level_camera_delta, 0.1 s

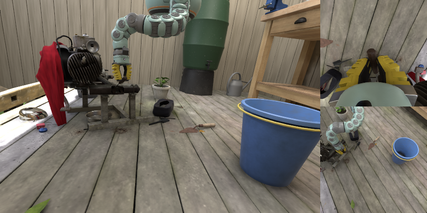R -163 113 774, 14 97 -20, -83 1 -56, 13. Camera 403, 3 29 96, 100 -9 0

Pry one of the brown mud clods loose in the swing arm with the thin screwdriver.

R501499498499500500494
